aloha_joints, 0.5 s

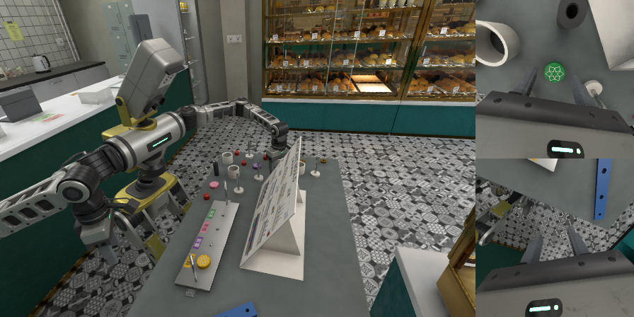R joints 116 88 -91 125 -74 110 -11, 295 -360 1043, 0 0 -100, 78 -62 0, 49. L joints 81 68 -86 97 -94 85 -1, 438 369 883, 0 0 -100, -50 -86 0, 66. Torso joints 383. Base. Camera 783 -521 1529, -46 72 -52, 86 51 -6
[1.406, 1.191, -1.508, 1.696, -1.643, 1.488, -0.020, 0.60, 2.029, 1.539, -1.589, 2.190, -1.291, 1.916, -0.200, 0.45, 0.383, 0.000, 0.000, 0.000]

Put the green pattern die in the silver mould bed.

[1.371, 1.183, -1.521, 1.683, -1.662, 1.443, -0.023, 0.60, 2.029, 1.539, -1.589, 2.189, -1.291, 1.916, -0.200, 0.45, 0.383, 0.000, 0.000, 0.000]
